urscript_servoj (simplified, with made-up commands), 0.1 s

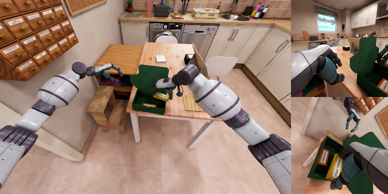R joints 65 36 -45 106 56 -70 -21, 722 -76 883, 19 -8 -98, 41 91 0, 100, tips 22 -2 154, 30 120 155, 6 116 155. L joints 61 43 -29 79 103 -51 -23, 837 255 920, 4 -64 -77, -84 39 -37, 30, tips 22 -33 153, 30 -83 155, 6 -83 154. Torso joints 466. Base. Head 4 48. Camera 202 6 1424, 67 5 -74, 7 -100 0
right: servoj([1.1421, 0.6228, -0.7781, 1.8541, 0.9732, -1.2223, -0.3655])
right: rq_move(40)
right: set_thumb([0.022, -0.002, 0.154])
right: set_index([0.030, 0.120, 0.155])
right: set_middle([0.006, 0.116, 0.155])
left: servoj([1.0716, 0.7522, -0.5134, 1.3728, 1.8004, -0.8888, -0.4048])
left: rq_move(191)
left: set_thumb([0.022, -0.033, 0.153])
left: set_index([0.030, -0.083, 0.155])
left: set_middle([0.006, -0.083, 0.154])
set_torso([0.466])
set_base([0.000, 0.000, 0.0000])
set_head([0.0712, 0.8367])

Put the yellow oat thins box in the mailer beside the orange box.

right: servoj([1.1947, 0.5521, -0.8182, 1.7579, 1.0545, -1.2184, -0.5233])
right: rq_move(72)
right: set_thumb([0.023, 0.008, 0.155])
right: set_index([0.029, 0.111, 0.156])
right: set_middle([0.006, 0.117, 0.155])
left: servoj([1.0711, 0.7522, -0.5126, 1.3725, 1.8014, -0.8888, -0.4057])
left: rq_move(190)
left: set_index([0.030, -0.084, 0.155])
set_base([0.000, 0.000, -0.0002])
set_head([0.0729, 0.8364])
